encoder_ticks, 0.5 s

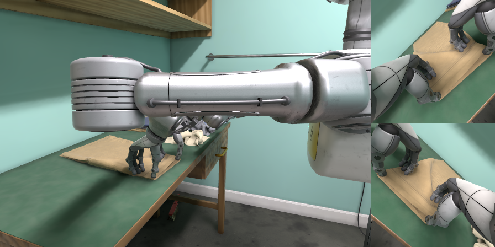R joints 56 44 -68 125 29 -85 77, 597 -74 819, 5 0 -100, 98 19 5, 45, tips 14 20 134, 25 81 135, 7 82 135, -11 82 131. L joints 80 51 -81 108 -128 63 -108, 603 73 819, 2 -1 -100, -97 22 -2, 44, tips 14 -20 134, 25 -81 135, 7 -81 135, -11 -82 132. Torso joints 610. Base. Camera 178 702 1171, 40 -88 -25, -91 -41 -1
2688,2544,1275,3465,2375,1083,2930,45,14,20,134,25,81,135,7,82,135,-11,82,131,2960,2632,1128,3279,588,2766,824,44,14,-20,134,25,-81,135,7,-81,135,-11,-82,132,610,0,0,2048

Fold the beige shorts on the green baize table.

2689,2542,1276,3455,2376,1089,2926,24,14,24,134,25,75,135,7,74,135,-11,74,131,2959,2628,1127,3267,591,2761,817,35,15,-24,134,25,-75,135,7,-75,135,-11,-73,132,609,0,0,2048
